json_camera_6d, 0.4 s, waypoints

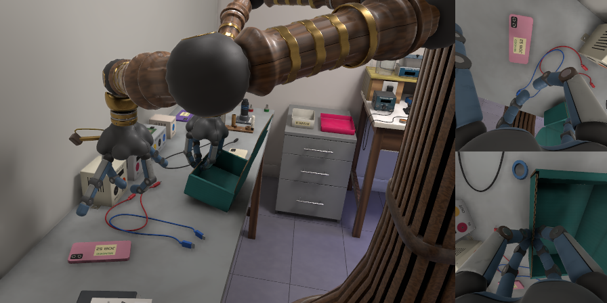R -87 42 1292, -19 88 44, 49 48 -73, 5, tips 0 -12 177, 14 0 177, 1 13 176, -13 0 177. L -245 95 994, -5 91 42, -87 -24 42, 17, tips 0 19 163, 146 0 157, 0 -18 163, -144 0 160. Base. Camera 1465, 5 -91 -42
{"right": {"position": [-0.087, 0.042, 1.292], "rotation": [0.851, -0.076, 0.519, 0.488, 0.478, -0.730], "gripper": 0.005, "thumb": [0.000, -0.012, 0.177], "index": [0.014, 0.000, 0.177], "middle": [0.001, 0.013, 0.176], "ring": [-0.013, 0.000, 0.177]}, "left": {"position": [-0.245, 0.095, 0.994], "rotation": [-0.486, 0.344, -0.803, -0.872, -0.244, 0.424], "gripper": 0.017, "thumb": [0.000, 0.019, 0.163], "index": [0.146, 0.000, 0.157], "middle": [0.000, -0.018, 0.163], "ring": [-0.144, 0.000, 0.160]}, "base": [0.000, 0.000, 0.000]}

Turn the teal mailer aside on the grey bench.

{"right": {"position": [-0.078, 0.072, 1.267], "rotation": [0.836, -0.169, 0.521, 0.542, 0.396, -0.741], "gripper": 0.000, "thumb": [0.000, -0.005, 0.173], "index": [0.003, -0.001, 0.171], "middle": [-0.001, 0.005, 0.172], "ring": [-0.002, 0.000, 0.171]}, "left": {"position": [-0.245, 0.095, 0.993], "rotation": [-0.486, 0.344, -0.803, -0.872, -0.244, 0.424], "gripper": 0.017, "thumb": [0.000, 0.019, 0.163], "index": [0.146, 0.000, 0.157], "middle": [0.000, -0.018, 0.163], "ring": [-0.147, 0.000, 0.156]}, "base": [0.000, 0.000, 0.000]}
